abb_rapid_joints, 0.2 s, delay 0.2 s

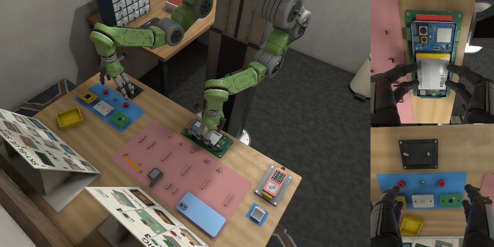R joints 14 -32 81 65 117 152 13, 425 -285 106, 0 0 -100, 0 100 0, 126, tips 18 -74 147, 18 74 147, -18 74 147, -18 -74 147. L joints -9 -52 70 87 49 -133 58, 335 156 32, 0 0 -100, -100 0 0, 52, tips 19 35 137, 18 -34 136, -18 -34 136, -18 35 137. Torso joints 688. Base. Camera 894 444 889, -50 -37 -79, -61 79 1
T_ROB_R: MoveAbsJ [14.1,-31.8,80.8,65.1,116.7,151.7,12.6], vmax, fine, tool0;
T_ROB_R: g_MoveTo 126.1;
T_ROB_R: Set_thumb [18.4,-73.8,146.7];
T_ROB_R: Set_index [18.4,73.7,146.7];
T_ROB_R: Set_middle [-18.4,73.7,146.7];
T_ROB_R: Set_ring [-18.4,-73.7,146.7];
T_ROB_L: MoveAbsJ [-9.4,-52.0,70.1,86.8,48.7,-132.8,58.4], vmax, fine, tool0;
T_ROB_L: g_MoveTo 52.4;
T_ROB_L: Set_thumb [18.7,34.5,136.6];
T_ROB_L: Set_index [18.4,-33.9,135.8];
T_ROB_L: Set_middle [-18.4,-33.8,136.1];
T_ROB_L: Set_ring [-18.4,34.9,137.1];
Set_torso [687.9];
Set_base [0.0,0.0,0.0];

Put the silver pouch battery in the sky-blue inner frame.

T_ROB_R: Set_index [18.4,73.6,146.7];
T_ROB_R: Set_middle [-18.4,73.6,146.7];
T_ROB_L: MoveAbsJ [-9.3,-51.9,69.9,86.8,48.5,-132.5,58.1], vmax, fine, tool0;
T_ROB_L: g_MoveTo 49.6;
T_ROB_L: Set_thumb [18.7,33.5,136.6];
T_ROB_L: Set_index [18.4,-32.9,135.8];
T_ROB_L: Set_middle [-18.4,-32.8,136.1];
T_ROB_L: Set_ring [-18.4,33.9,137.1];
Set_base [-0.1,0.0,0.0];
